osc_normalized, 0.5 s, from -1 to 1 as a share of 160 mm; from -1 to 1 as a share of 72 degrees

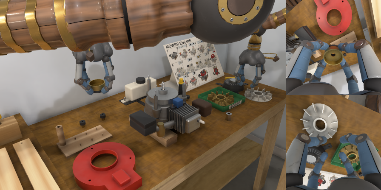R 600 -536 837, 0 1 -100, 29 96 1, 60, tips 0 -40 178, 40 0 178, 0 40 178, -40 0 179. L 577 293 1029, 0 0 -100, -42 91 0, 45, tips 0 33 177, 33 0 177, 0 -32 177, -32 1 177. Base. Camera -173 508 1373, 79 -41 -45, -48 -88 -4

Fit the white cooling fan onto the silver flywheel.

[-0.143, -0.414, -0.009, -0.006, 0.001, -0.239, 0.38, 0.000, 0.000, 0.000, 0.000, 0.000, 0.000, 0.000, 0.000, 0.000, 0.000, 0.000, 0.000, -0.002, -0.002, 0.002, 0.002, 0.000, 0.000, 0.69, 0.000, -0.009, -0.010, 0.000, 0.000, 0.000, 0.007, -0.005, 0.000, 0.000, 0.000, 0.000, 0.000, 0.000, 0.000]
